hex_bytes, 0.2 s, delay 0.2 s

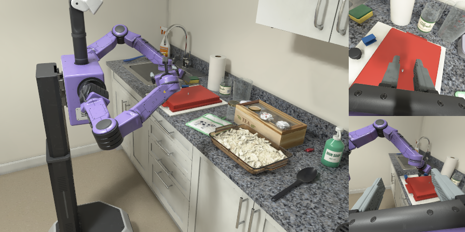R -38 481 1416, -16 7 98, 94 -29 18, 94. L 90 665 1844, 61 59 54, 67 -1 -74, 30. Base. Camera 823, 1 45 89, 100 -3 0

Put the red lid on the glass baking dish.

800800800800800800000800800800800800800AE9800800800
